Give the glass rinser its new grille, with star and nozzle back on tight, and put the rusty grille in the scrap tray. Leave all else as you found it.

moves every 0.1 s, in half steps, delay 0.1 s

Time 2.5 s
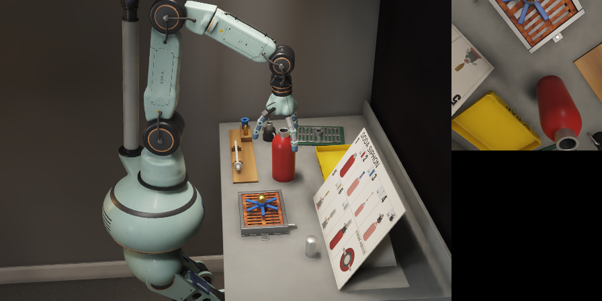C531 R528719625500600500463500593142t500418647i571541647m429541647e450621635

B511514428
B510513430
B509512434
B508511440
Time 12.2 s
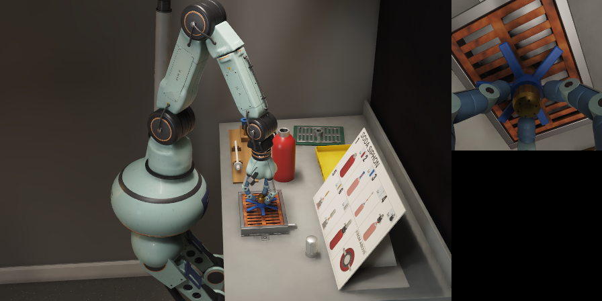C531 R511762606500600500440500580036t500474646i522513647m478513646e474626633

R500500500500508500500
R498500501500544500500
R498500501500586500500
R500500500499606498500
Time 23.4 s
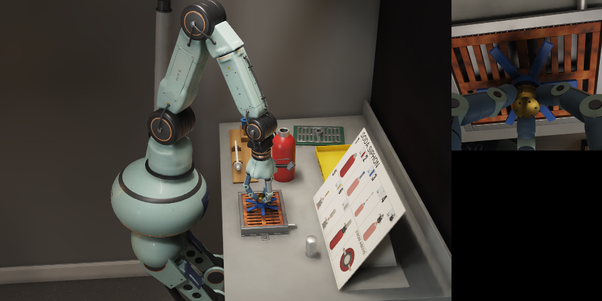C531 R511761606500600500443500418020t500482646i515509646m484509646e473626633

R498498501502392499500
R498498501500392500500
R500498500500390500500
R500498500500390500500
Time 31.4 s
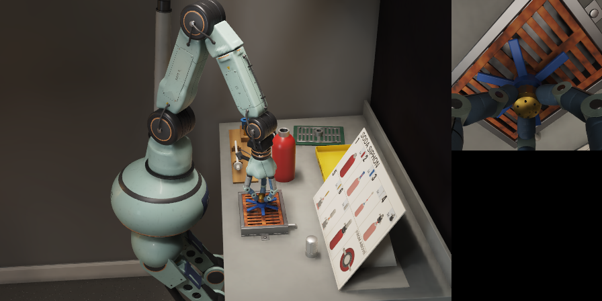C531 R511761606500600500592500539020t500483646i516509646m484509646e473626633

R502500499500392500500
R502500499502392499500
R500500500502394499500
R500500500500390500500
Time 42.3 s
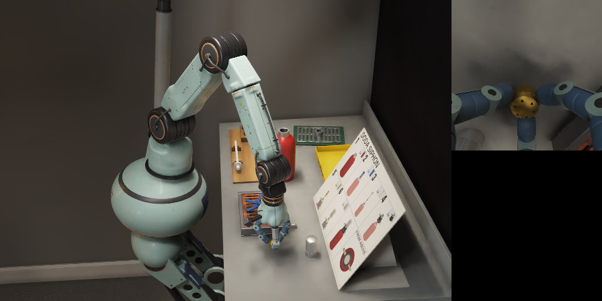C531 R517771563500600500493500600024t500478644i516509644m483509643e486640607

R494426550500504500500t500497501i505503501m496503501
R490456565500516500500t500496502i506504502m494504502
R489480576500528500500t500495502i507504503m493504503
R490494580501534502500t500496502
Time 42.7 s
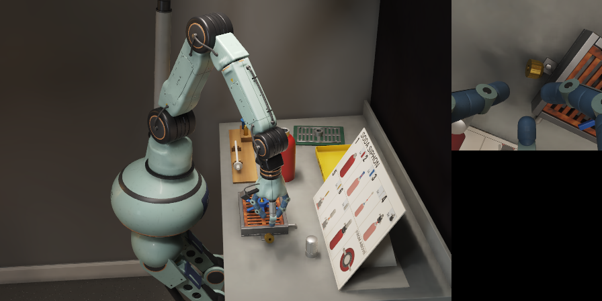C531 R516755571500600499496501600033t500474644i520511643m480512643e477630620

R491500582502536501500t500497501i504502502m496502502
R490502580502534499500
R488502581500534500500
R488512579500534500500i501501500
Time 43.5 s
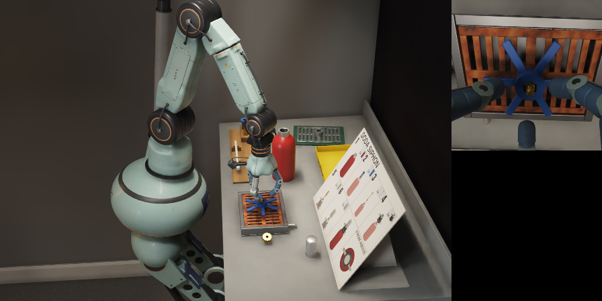C531 R511759606500600499546501589047t500469646i528516646m473516646e472625634

R500528500t500504500m504498500
R498514501t500504500i496498500m504498500
Rt500504500i496498500m504498500
Rt500504500i496498500m504498500
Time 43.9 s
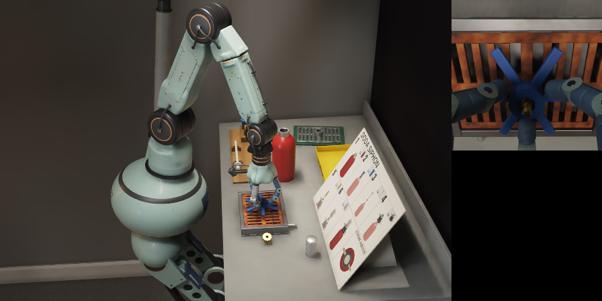C531 R511766606500600500548500588038t500473646i523514646m477513646e477628631

Rt500504500i496497500m504498500
Rt500499500i499499500m501499500
Rt500507497i489494495m510494495
R500498500t500516493i480488489m520488489
R500482500t500521490i474485484m526485484
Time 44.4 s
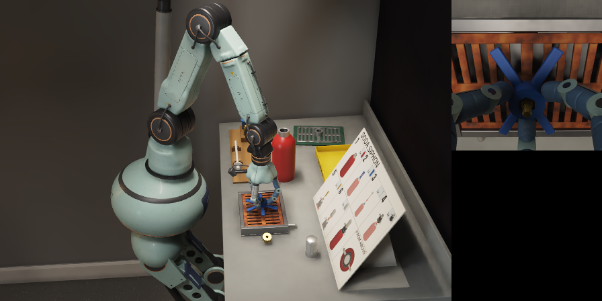C531 R511766606500600500548500588030t500477646i520512646m480512646e477628631

R500466500
R500452500
R502450499
R502466499
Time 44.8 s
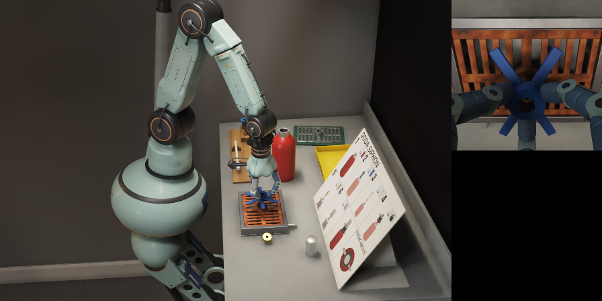C531 R511758606500600500548500588028t500478646i519511646m481511646e472625634

R500490500500500500500
hold
hold
R500500465
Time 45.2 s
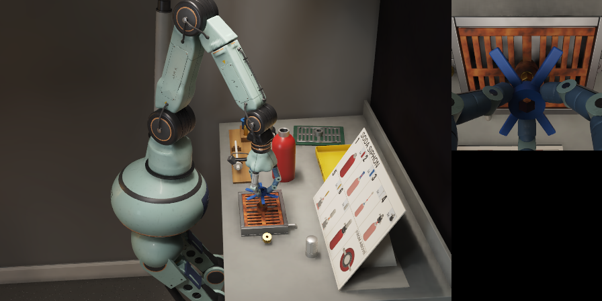C531 R511755606500600500548500588028t500478646i519511646m481511646e468624636

R500500427
R500502406
R498502401
R498500401
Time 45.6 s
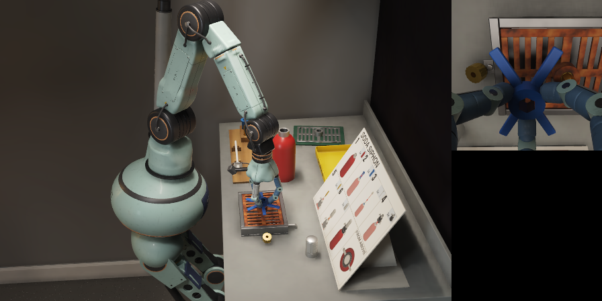C531 R511755590500600501548499588028t500478646i519511646m481511646e471626630

R498500401
R500502400
R499502398
R499502396
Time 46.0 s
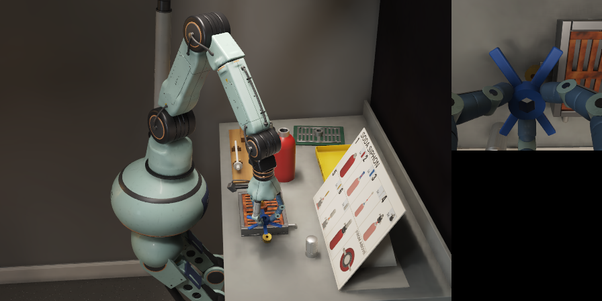C531 R511755568500600501548499588028t500478646i519511646m481511646e476630619

R497504399
R499518404
R500538415
R500564442
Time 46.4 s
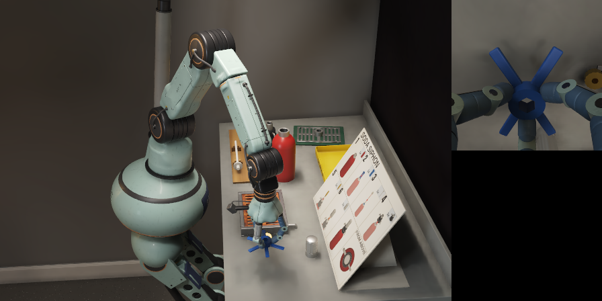C531 R511757549500600501548500588028t500478646i519511646m481511646e479637605

R498580473
R500574492
R502554499
R501538502
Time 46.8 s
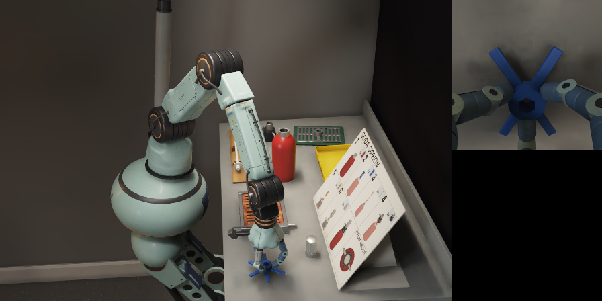C531 R510772540500600501547500588028t500478646i519511646m481511646e484647594

R501524502t500515494i481489490m519489490
Rt500505498i493496497m507496497
R499506502t500499500i501500500m499500500
Rt500497500i503502500m497501500
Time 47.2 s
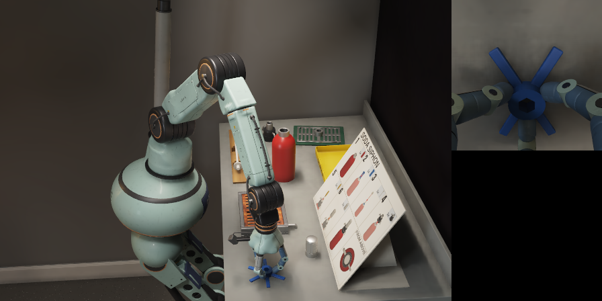C531 R511777540500600500547500588030t500477646i520512646m481512646e485650591

Rt500495500i504503500m496502500
Rt500494500i506503500m494503500
Rt500493501i506503501m493504501
Rt500494501i506503501m493504501
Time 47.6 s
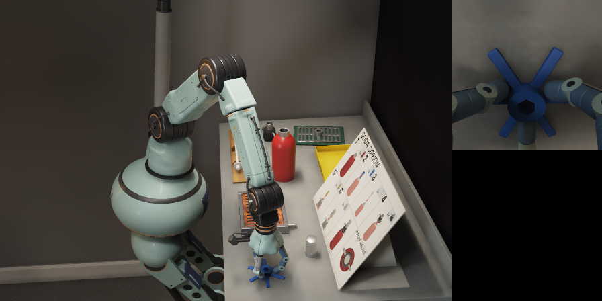C531 R510777540500600500548500588039t500471646i524514646m477513646e485650591

hold
R500500500t500497501i504502501
Rt500502500i498499500m502499500
R500500500t500510497i488494496m511494496
Rt500517494i479488491m520488492
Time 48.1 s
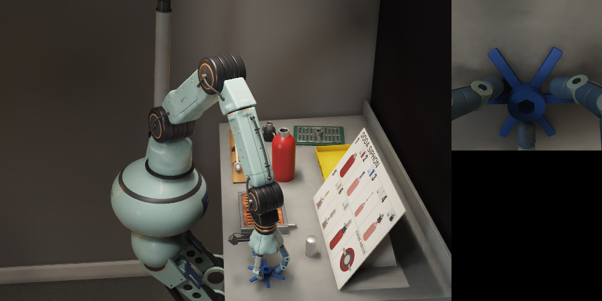C531 R510777540500600500548500588049t500467647i528516647m472516646e485650591

Rt500499501i502501501m499501501
Rm493504503
Rt500493502i509505503m492505503
R500496500
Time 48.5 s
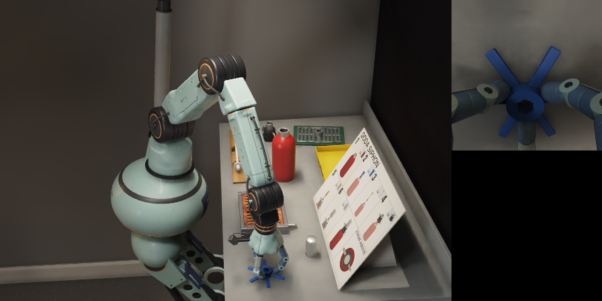C531 R510777540500600500548500588038t500472646i523513646m477513645e485650591

R500480500t500497500
R500458500t500499500
R501434504
R501416512
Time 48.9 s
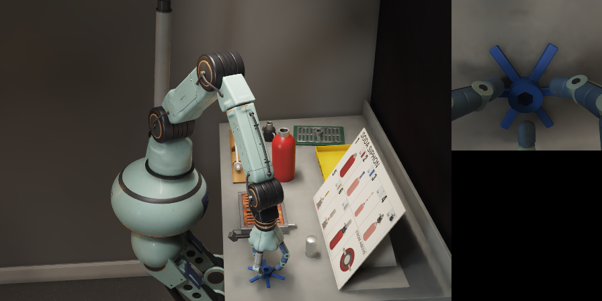C531 R510773540500600500548500588048t500468647i528516647m472516647e484648593

R501418537
R502430564
R502458585
R502486599
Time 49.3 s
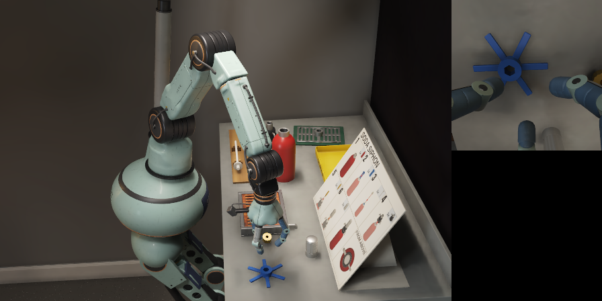C531 R511756548500600499548501588049t500468647i528516647m472516647e479637606

R502498606
R500500608
R500500606
R502500608
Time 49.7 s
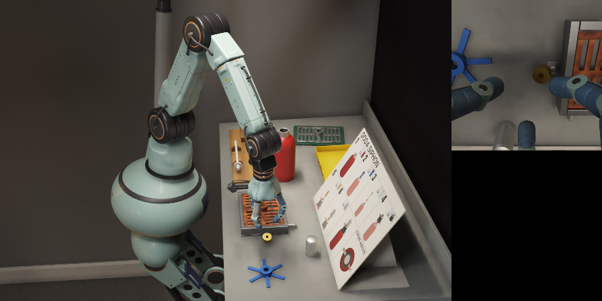C531 R511754571500600499548501588049t500468647i528516647m472516647e475630620

R502500608
R502504606
R501524596
R501546581
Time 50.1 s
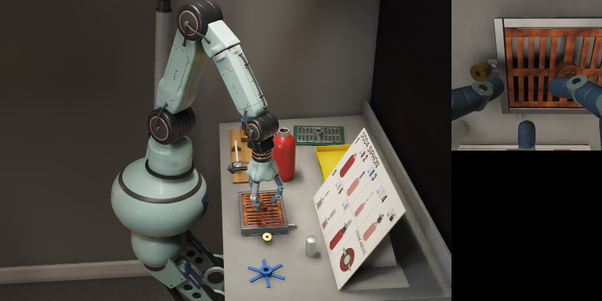C531 R511754595500600499548501588049t500468647i528516647m472516647e470625632

R501558546
R500558513t500505500i495497500m505497500
R500546500
R500530500t500505500i495497500m505497500
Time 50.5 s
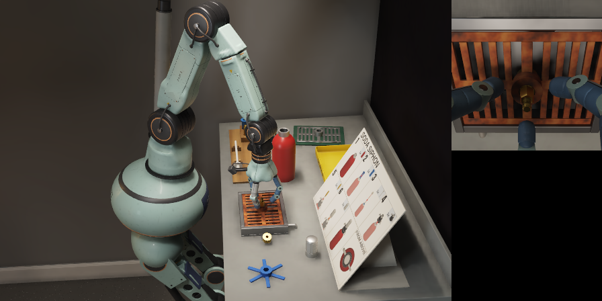C531 R511766606500600500548500588047t500469647i527516647m473516647e477628631

R500514500t500505500i495497500m505497500
Rt500505500i495497500m505497500
Rt500505500i495497500m505497500
Rt500505500i497499500m501499500
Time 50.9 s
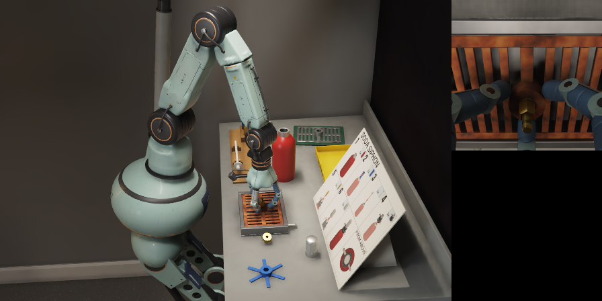C531 R511770606500600500548500588033t500476647i521512647m479512647e481630629

Rt500505498i492496497m508496497
Rt500515493i480489489m520488489
R500498500t500524487i469482479m531482479
R500482500t500525485i468481476m533481476
R500466500t500525486i468482477
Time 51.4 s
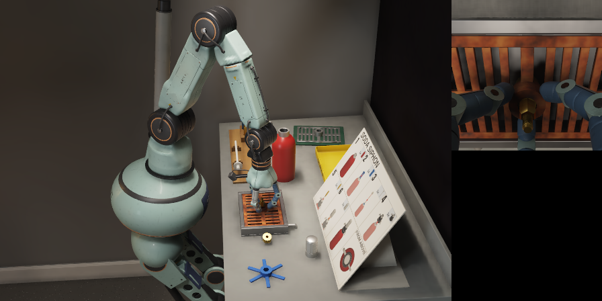C531 R511770606500600500548500588028t500479646i519511647m480511647e481630629

R500454500t500524487
R500446500i468483478
R500442500
R500446500
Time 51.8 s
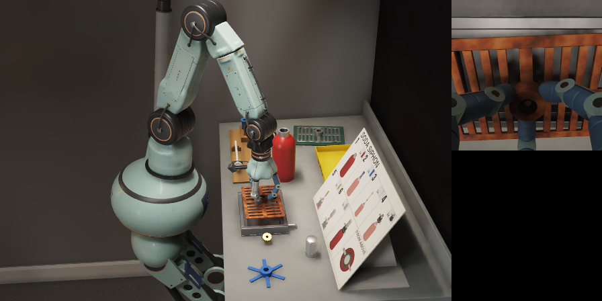C531 R511760606500600500548500588027t500480646i519510646m481511646e472626634

R500466500
hold
Ri467484478
R502500499
